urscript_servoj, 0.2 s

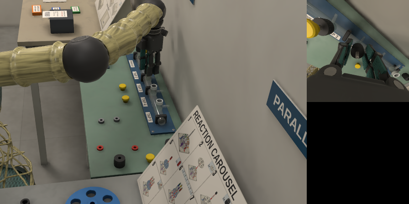R joints 110 21 77 94 -72 -83 41, 744 58 100, 0 0 -100, 47 -88 -1, 39. Torso joints 471. Camera 616 -1268 881, 9 81 -58, 100 -7 7
servoj([1.9124, 0.3715, 1.3371, 1.6339, -1.2530, -1.4484, 0.7164])
rq_move(165)
set_torso([0.471])

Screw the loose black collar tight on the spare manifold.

servoj([1.8848, 0.3751, 1.3753, 1.6328, -1.2758, -1.4795, 0.2727])
rq_move(167)
